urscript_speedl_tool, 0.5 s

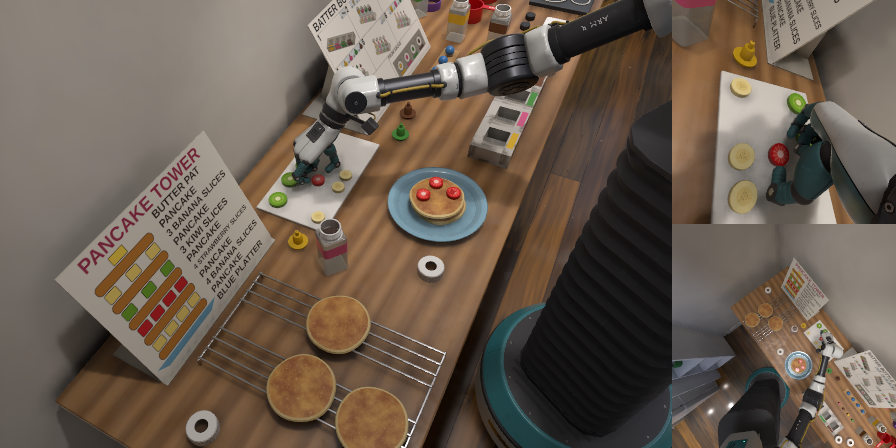R -79 877 851, 1 100 0, -84 0 -54, 25, tips 16 19 106, 16 75 108, 6 43 74, -10 41 66, -21 39 59. Base. Camera 1760, -3 77 63, 100 4 0

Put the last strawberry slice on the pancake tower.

speedl(in_tool([-0.002, 0.000, 0.032, -0.01, -0.02, 0.00]), a=5)
rq_move(204)
set_thumb([0.002, 0.008, 0.000])
set_index([0.002, -0.010, -0.002])
set_middle([0.000, 0.000, 0.000])
set_ring([0.000, 0.000, 0.000])
set_little([0.000, 0.000, 0.000])
set_base([0.000, 0.000, 0.000])
